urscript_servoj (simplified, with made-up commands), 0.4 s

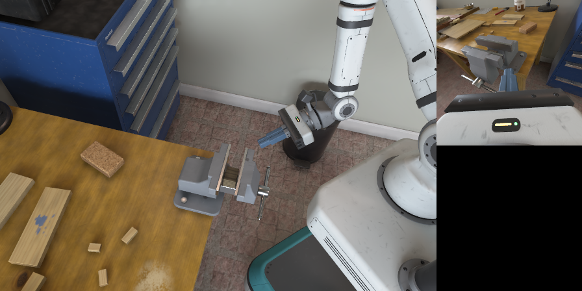R joints 10 57 141 -78 -68 -16, 376 152 113, 20 89 -42, 97 -25 -6, 0. Torso joints 594. Camera 10 557 823, 48 -34 -81, -52 -85 5
servoj([0.1665, 1.0018, 2.4670, -1.3685, -1.1821, -0.2859])
rq_move(255)
set_torso([0.594])

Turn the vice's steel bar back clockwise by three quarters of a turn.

servoj([0.3563, 1.2967, 2.4205, -1.6431, -1.3689, -0.5615])
